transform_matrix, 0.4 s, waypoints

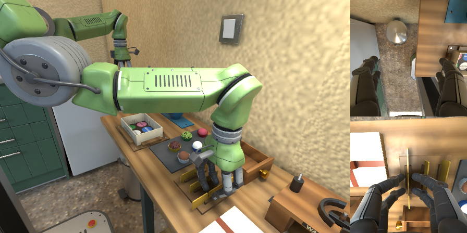R 429 -387 38, 0 0 -100, 0 100 0, 14, tips 18 -15 147, 18 15 146, -18 15 147, -18 -15 147. L 444 277 158, 0 -1 -100, 0 -100 1, 126, tips 18 74 147, 18 -74 147, -18 -74 147, -18 74 147. Base. Camera 161 -583 388, 51 73 -45, 83 -56 3
right matrix: -1.000 -0.001 -0.002 0.429 -0.001 1.000 0.001 -0.387 0.002 0.001 -1.000 0.038; gripper: 0.014; thumb: 0.018 -0.015 0.147; index: 0.018 0.015 0.146; middle: -0.018 0.015 0.147; ring: -0.018 -0.015 0.147
left matrix: 1.000 0.000 0.002 0.444 0.000 -1.000 -0.005 0.277 0.002 0.005 -1.000 0.158; gripper: 0.126; thumb: 0.018 0.074 0.147; index: 0.018 -0.074 0.147; middle: -0.018 -0.074 0.147; ring: -0.018 0.074 0.147
base: 0.000 0.000 0.000

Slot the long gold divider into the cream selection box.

right matrix: -1.000 0.000 0.000 0.429 0.000 1.000 -0.001 -0.387 0.000 -0.001 -1.000 0.036; gripper: 0.009; thumb: 0.018 -0.011 0.147; index: 0.018 0.012 0.146; middle: -0.018 0.011 0.147; ring: -0.018 -0.011 0.147
left matrix: 1.000 0.000 0.002 0.444 0.000 -1.000 -0.005 0.276 0.002 0.005 -1.000 0.157
